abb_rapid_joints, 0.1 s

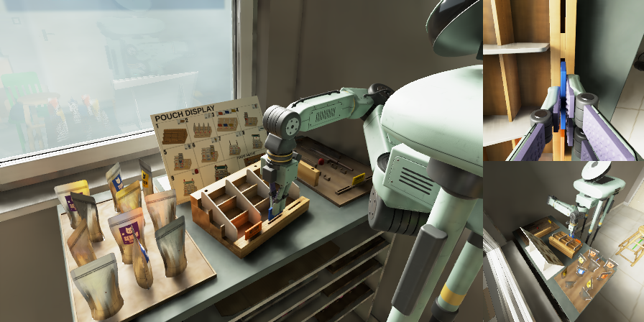R joints 48 109 -67 139 119 -90 -7, 480 130 89, 0 -1 -100, -98 -20 0, 4. Torso joints 601. Base. Camera -19 571 585, 74 -48 -48, -55 -84 0
MoveAbsJ [48.2,108.7,-67.4,138.6,118.8,-90.5,-7.1], vmax, fine, tool0;
g_MoveTo 3.9;
Set_torso [601.1];
Set_base [0.0,0.0,0.0];

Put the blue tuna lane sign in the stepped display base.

MoveAbsJ [48.2,108.4,-67.9,138.9,118.3,-90.0,-7.0], vmax, fine, tool0;
g_MoveTo 0.0;
Set_base [0.0,-0.1,0.0];
